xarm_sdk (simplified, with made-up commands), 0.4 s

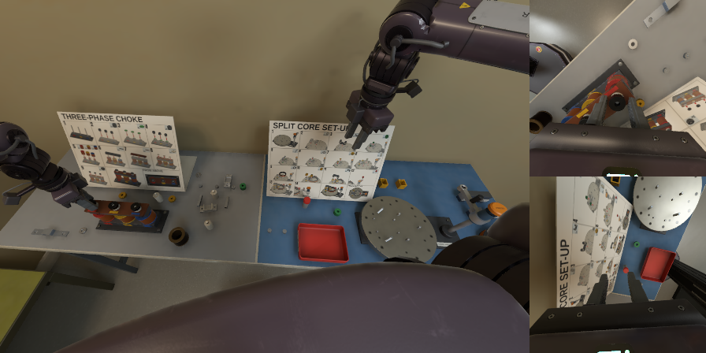R 455 -355 312, 0 0 -100, -100 0 0, 33. L 549 464 132, 0 0 -100, 88 48 0, 35. Base. Camera 127 -17 707, 55 -14 -82, -24 -97 0
right.set_servo_cartesian([455.3, -355.0, 312.5, 180.0, 0.1, -89.9])
right.set_gripper_position(258)
left.set_servo_cartesian([548.7, 464.4, 132.4, 180.0, 0.1, 118.4])
left.set_gripper_position(273)
base.move(0.0, 0.0, 0.0)

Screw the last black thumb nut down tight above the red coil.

right.set_servo_cartesian([455.5, -354.8, 312.9, 180.0, 0.1, -89.9])
left.set_servo_cartesian([547.6, 464.4, 132.5, 180.0, 0.1, 166.1])
